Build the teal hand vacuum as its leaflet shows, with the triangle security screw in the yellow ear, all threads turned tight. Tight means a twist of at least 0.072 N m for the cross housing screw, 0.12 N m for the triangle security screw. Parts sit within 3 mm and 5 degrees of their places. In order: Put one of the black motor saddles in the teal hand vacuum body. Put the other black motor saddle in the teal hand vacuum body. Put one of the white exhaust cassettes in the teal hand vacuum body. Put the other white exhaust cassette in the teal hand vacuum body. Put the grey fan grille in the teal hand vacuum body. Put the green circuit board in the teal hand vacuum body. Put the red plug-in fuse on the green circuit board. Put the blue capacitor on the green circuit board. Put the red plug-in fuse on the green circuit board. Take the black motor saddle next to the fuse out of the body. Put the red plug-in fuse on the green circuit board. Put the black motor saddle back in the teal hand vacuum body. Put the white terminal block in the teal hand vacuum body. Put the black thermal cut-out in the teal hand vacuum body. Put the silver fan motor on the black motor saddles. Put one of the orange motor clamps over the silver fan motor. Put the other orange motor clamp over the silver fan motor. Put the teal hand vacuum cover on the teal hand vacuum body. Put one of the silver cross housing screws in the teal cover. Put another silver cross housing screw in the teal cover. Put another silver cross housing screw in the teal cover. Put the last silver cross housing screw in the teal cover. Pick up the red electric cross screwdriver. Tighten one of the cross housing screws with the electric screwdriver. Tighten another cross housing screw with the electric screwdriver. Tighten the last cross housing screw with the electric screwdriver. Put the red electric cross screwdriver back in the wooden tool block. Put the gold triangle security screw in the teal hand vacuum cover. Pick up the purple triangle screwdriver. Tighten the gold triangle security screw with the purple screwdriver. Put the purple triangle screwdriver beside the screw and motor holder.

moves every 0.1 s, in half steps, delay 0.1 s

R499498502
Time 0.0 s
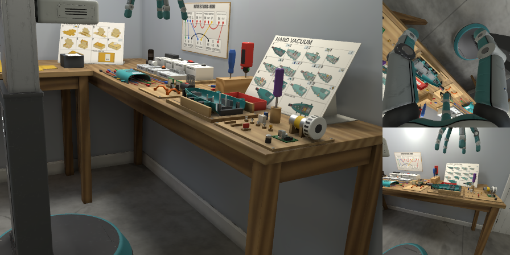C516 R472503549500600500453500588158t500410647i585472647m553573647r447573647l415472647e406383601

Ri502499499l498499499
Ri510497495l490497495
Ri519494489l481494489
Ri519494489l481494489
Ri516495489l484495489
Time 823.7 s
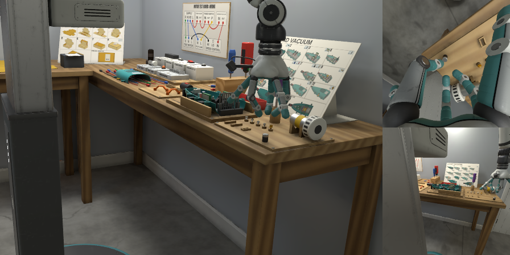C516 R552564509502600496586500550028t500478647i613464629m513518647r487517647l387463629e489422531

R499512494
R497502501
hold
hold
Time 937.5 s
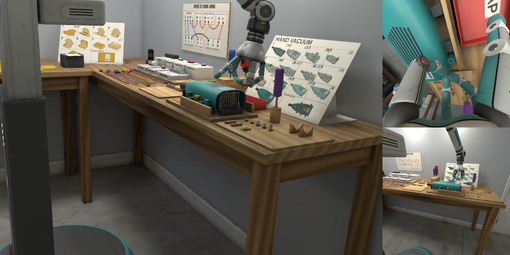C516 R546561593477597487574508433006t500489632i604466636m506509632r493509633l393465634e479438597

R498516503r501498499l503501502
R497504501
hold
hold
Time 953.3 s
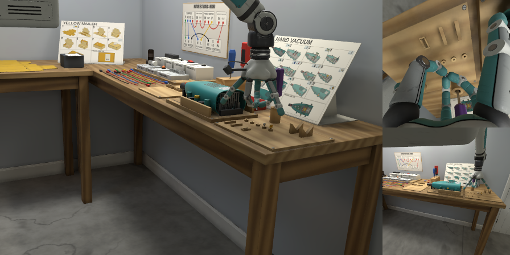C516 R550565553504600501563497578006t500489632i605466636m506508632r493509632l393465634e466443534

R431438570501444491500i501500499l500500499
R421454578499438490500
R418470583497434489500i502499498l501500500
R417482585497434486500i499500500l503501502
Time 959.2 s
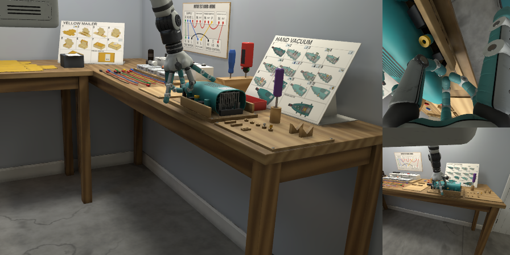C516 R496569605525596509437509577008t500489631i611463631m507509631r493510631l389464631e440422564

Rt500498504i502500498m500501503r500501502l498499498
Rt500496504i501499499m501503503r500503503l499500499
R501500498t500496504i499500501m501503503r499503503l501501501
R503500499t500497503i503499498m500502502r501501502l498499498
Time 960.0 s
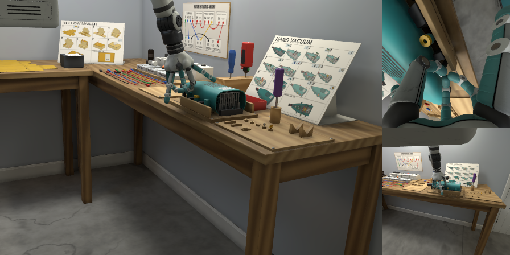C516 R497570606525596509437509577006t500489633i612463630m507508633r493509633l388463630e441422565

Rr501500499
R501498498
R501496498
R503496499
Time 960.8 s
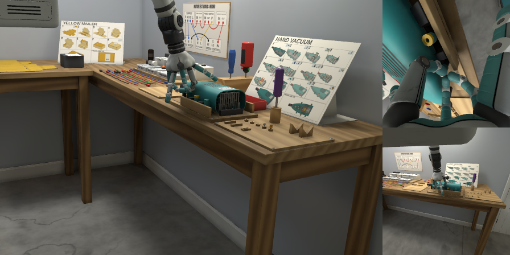C516 R498570606525596509437509577006t500489633i613463629m507508633r493509633l387463629e441422565

hold
R498496496t500497500m501503500r499503500
R498490496t500494500m502505500r497504500
R499472494500502500500t500495500
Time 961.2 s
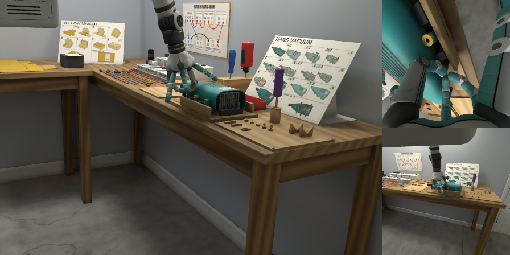C516 R498569606525596509437509577010t500487633i613463629m508510633r492510633l387463629e441422564

R505458489501506503500
R524456472504516505500
R545464450506528506500r500501500
R564472431508542510500
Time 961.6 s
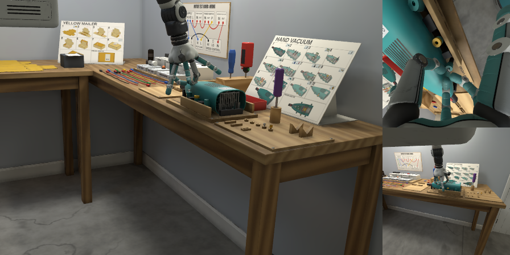C516 R503560601524597509447505585016t500484633i613463629m509513633r490513633l387463629e441417559

R574478419509554512500
R582482412508564514500
R583488410509570515500
R583494410508572514500
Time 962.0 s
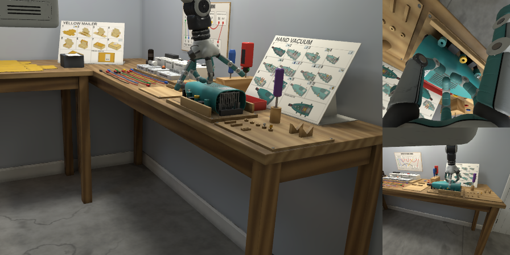C516 R520557582517598506491495599016t500484633i613463629m509513633r491513633l387463629e449419548

R582498412506574513500
R582502412506574513500
R581506411503574514500
R579512414502570513500
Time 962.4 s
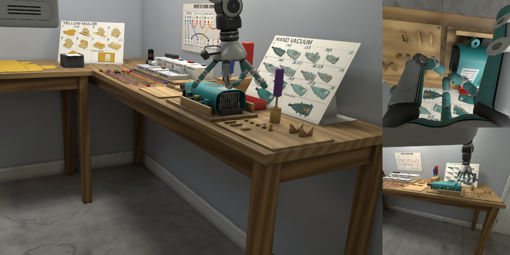C516 R538558563508600503546493588016t500484633i613463629m509513633r491513633l387463629e459428538

R575518420499564509500
R566524428499556506500
R555528438499546506500
R544532452500534504500
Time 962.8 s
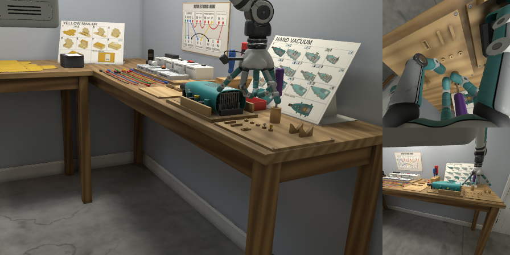C516 R553563547502600501579498561016t500484633i613463629m509513633r491513633l387463629e467445531

R531536465499526502500
R517534480499518502500
R508528491499512502500
R502514497
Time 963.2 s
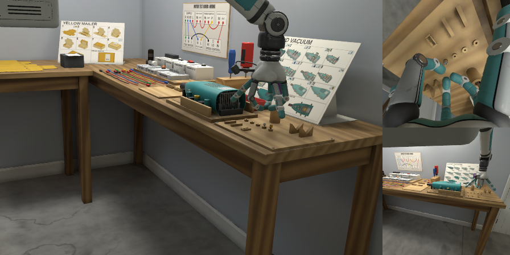C516 R558571542499600500588501548016t500484633i613463629m509513633r491513633l387463629e470458528

hold
hold
R498498499
hold
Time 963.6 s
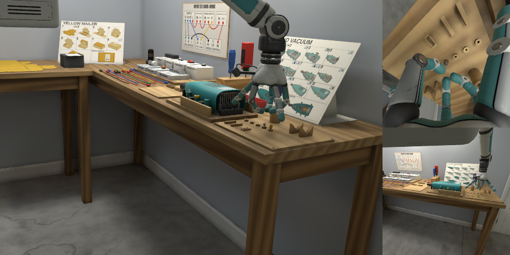C516 R558571542499600500588501548016t500484633i613463629m509513633r491513633l387463629e470459528

R498502499
R497514498
R496528500
R496534500501502498500
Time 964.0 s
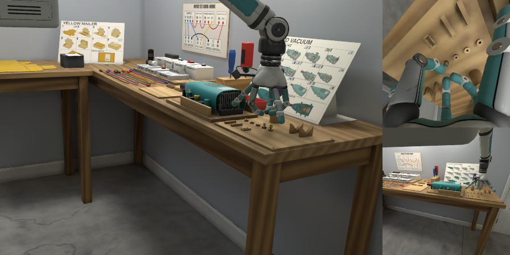C516 R558575542499600500588501548016t500484633i613463629m509513633r491513633l387463629e470462528

R498534499
R498524499
R497518498
R498506499
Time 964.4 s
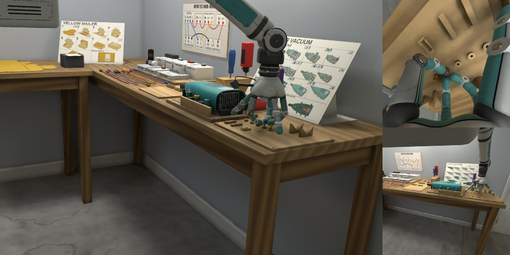C516 R558581542500600500588500547016t500484633i613463629m509513633r491513633l387463629e470467528

hold
R497498501
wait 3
Rt500504500m498497500r502497500
Rt500505500m497496500r503496500
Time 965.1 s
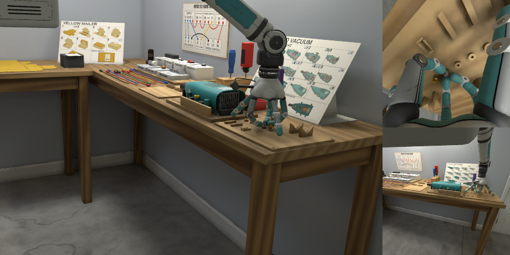C516 R558581542500600500588500547015t500485633i613463629m509513633r491513633l387463629e470467528

Rt500505500m497496500r503496500
Rt500505500m497495500r503495500
Rt500505500m497495500r503495500
Rt500501499m499499499r501499499
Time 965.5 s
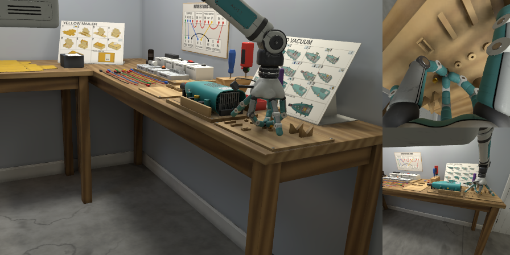C516 R558581542500600500588500547006t500490634i613463629m507509634r493509634l387463629e470467528

Rt500502497i497501503m499499497r502499497l503501503
Ri495502504l505501504
R498488499500498500500i495502505l506502505
R498468499500496500500t500501499l506502505
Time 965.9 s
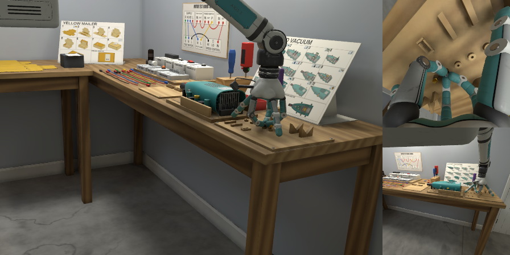C516 R558581542500600500588500547006t500490632i609465633m507509633r494509633l391465632e470466528

R491450504501484498500i496501503m498499499r501498499
R482438510501468494500i499500501l503501503
R470438522502452492500
R457444532502440492500i499500500l502501501
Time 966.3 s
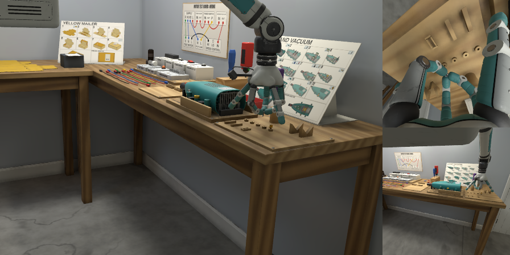C516 R555569545504600502575496566006t500489633i607465634m506509633r493509633l395466636e469449529

R448454538501432491500i500500499l501500500
R444464541499430490500
R443472540499428490500t500502499i498501501l500499500
R444478541497428489500
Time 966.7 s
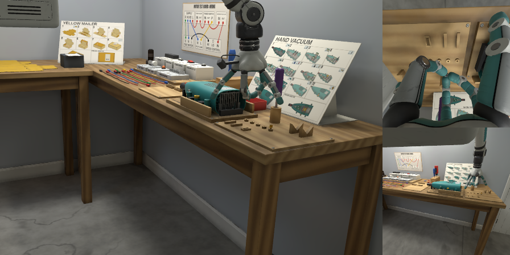C516 R543561554509599505531492595006t500489633i606466634m506509633r493509633l396466636e462432533

R444482541497428486500
R442486542497428486500
R443490540496430488500
R444494541494432487500
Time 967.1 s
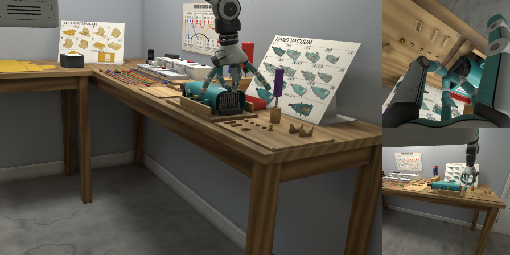C516 R531558563516598509477495597006t500490633i604467636m506509633r493509633l396466637e455421537

R445498539494438487500
R449500537494446487500
R454506533495454490500
R459512529495462492500
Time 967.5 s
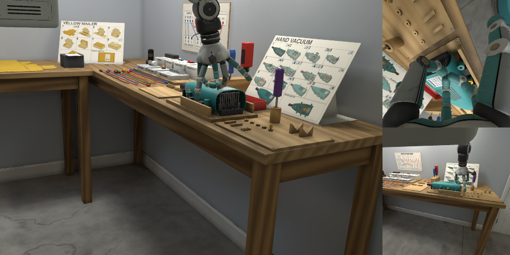C516 R521559572521597512439503579006t500490633i604467636m506509633r493509633l396466637e450416541

R467516522495470492500
R477520514497478493500
R487516506498486496500
R496508500
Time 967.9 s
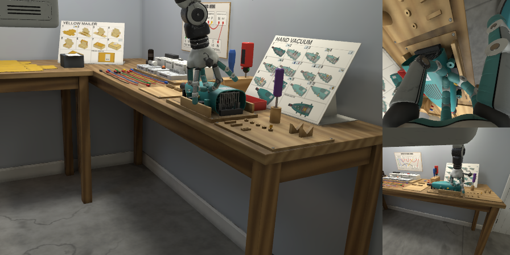C516 R516563575523596513426509567006t500490633i604467636m506509633r493509633l397466637e450417544

R499500497500498500500
R499498497
hold
R497502498
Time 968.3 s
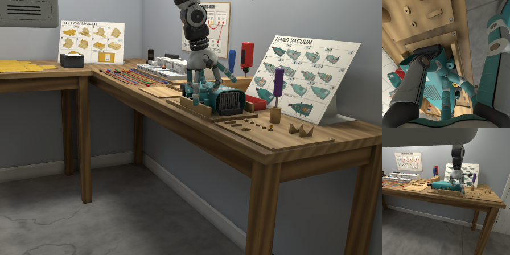C516 R516563575523596513426509566006t500490633i604467636m506509633r493509633l397466637e450417544

R493510496
R493514493
R496514495
R499510497m500499500r502498498l500501500
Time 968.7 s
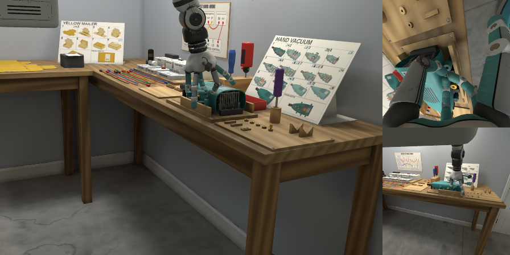C516 R515566575523596513426509566006t500490633i604467636m506509633r493509633l397466637e451419545

R499506497
R499504497
R498504499
R498504499
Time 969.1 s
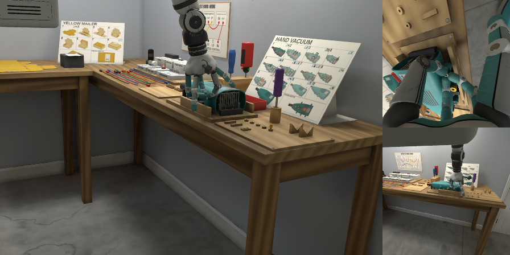C516 R515568575523596513426509566006t500490633i604467636m507509633r493509633l396466637e452420545

R498504499
R499504497
R499504497
hold
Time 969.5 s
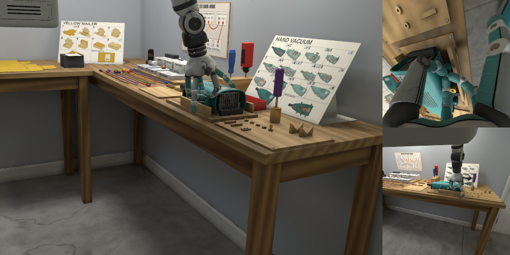C516 R515569575524596513426509566006t500490633i604467636m507509633r493509633l395466635e452421545

hold
hold
hold
hold
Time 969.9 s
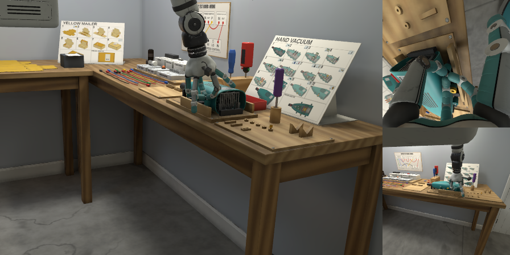C516 R515569575524596513426509566006t500490633i604467636m507509633r493509633l394466635e452421545

hold
hold
hold
Rt500501499r501499499l501500501
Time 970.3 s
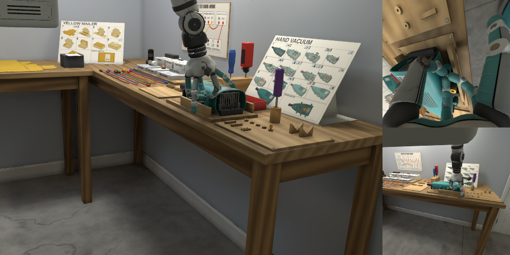C516 R515569575524596513426509566006t500490633i604467636m507509633r493509633l394466635e452421545

Rt500499500m500501500r500501500l500500501
hold
Rt500499500m501501500r499501500l501500500
Rt500499500m501501500r499501500l499500499
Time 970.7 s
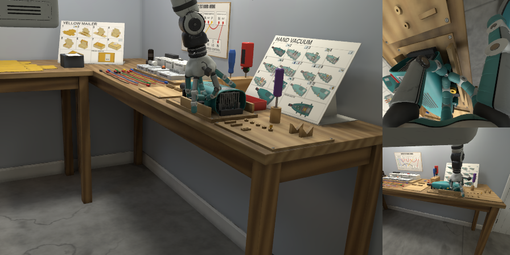C516 R515569575523596513426509566008t500488633i604467636m507510633r493510633l393465634e452421545

Rt500497500m502502500r498502500
Rt500497500r498502500l502501501
hold
hold
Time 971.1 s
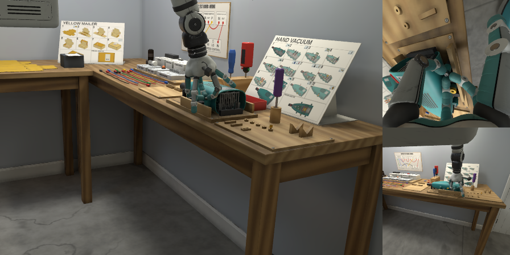C516 R515569575523596513426509566013t500486633i604467636m509512633r491512633l393465634e452421545

Rt500499500r500501500l502501502
R493498496501500498500
R486498492l503501502
R485500491502500497500l503501502
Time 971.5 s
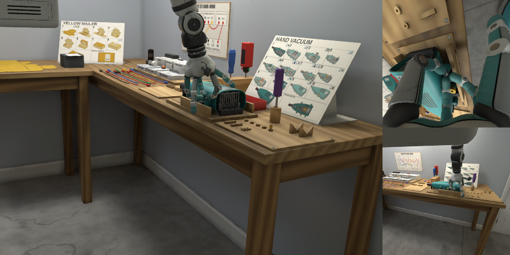C516 R513569574524596514426509566015t500485633i604467636m509512633r491513633l393466634e452420545

R486502492
R490502494l502500502
Rl503500502
R498500496l503500503
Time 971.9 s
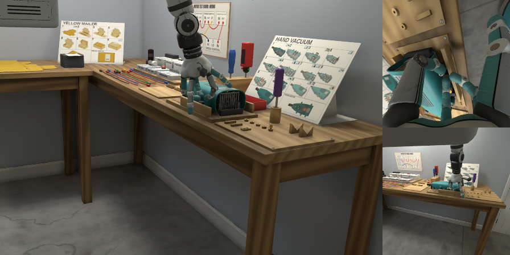C516 R512569574525596514426510566015t500485633i604467636m509512633r491513633l394465635e451419545

hold
hold
Rl501500501
Rt500502500i509497493m498498499r502497499l495498495
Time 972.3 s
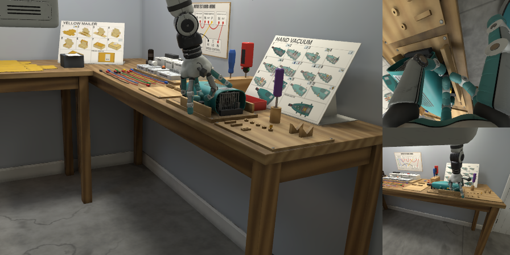C516 R512569573526596514426510566015t500485633i604467636m509512633r491513633l394465635e451419545

Rt500501499m499499499r501499499l494498494
Rt500507495i505498496m496494495r504494495l496499496
Rt500515488i496501503m491488489r508488489l499500499
Rt500520482i494502505m488484483r512483483l502501502
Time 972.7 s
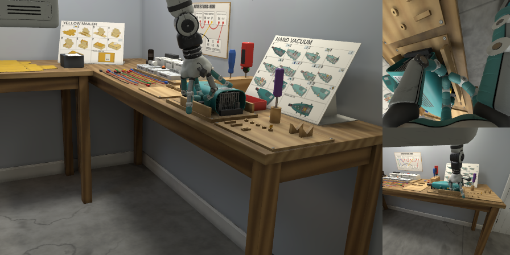C516 R512569573525596514426510566003t500492628i610464632m507507630r493508630l392465634e451419545

Rt500516485i494502505m488486485r512486484l504502504
Rt500513489i494502505m490489489r510489489l507503506
R501500498t500510492i494502504m492491492r508492492l508503506
R501502498t500507495i494502504m494494495r506494495
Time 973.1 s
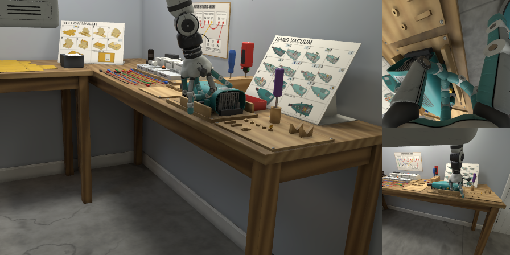C516 R512569574526596514426510566000t500494628i603467637m505505629r494505629l394466635e451419545

R501502498t500494505i510497492m502504504r499504504l495498496
R500502500t500494504i511496492r498504503l494498495
R501502498i511496491m502504503l494498494
R503500499500500500500r499503502l495498495
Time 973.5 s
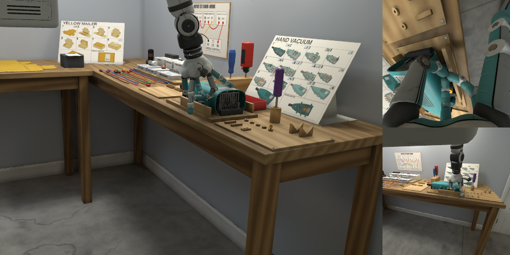C516 R512569574526596514426510566005t500489632i611464631m507507631r493507631l390464632e452420545

hold
R503500499i503499497r500502503
Rt500501500i503499497m499500500
R503500499i504499496r500503504
